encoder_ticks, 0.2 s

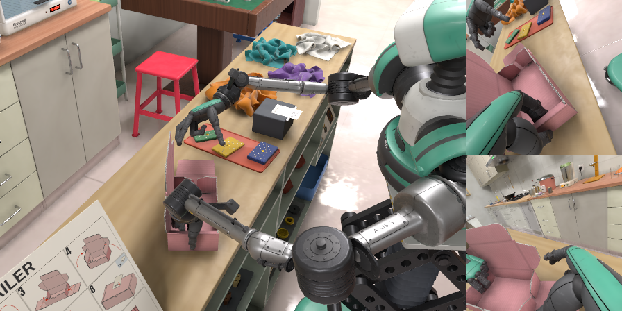R joints 35 47 -25 89 98 -51 15, 568 -177 126, -10 81 -57, 99 13 0, 96, tips 15 -13 123, 24 106 124, 6 106 125, -10 40 67, -22 39 60. L joints 79 37 -86 77 100 -61 -53, 541 110 28, -1 15 -99, -8 99 15, 4, tips 15 -39 123, 23 -58 124, 5 -57 123, -10 -43 56, -22 -42 51. Torso joints 251. Base. Camera 410 885 873, 5 -80 -59, -99 -10 5
2441,2585,1760,3060,3164,1469,2214,96,15,-13,123,24,106,124,6,106,125,-10,40,67,-22,39,60,2950,2466,1069,2918,3191,1350,1447,4,15,-39,123,23,-58,124,5,-57,123,-10,-43,56,-22,-42,51,251,0,0,2048

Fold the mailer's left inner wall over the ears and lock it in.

2438,2575,1771,3042,3185,1453,2136,92,15,-5,124,24,101,125,6,101,125,-11,40,67,-21,38,61,2947,2465,1075,2907,3202,1336,1408,0,18,-68,109,21,-45,119,5,-46,117,-10,-43,55,-21,-42,51,251,0,0,2048
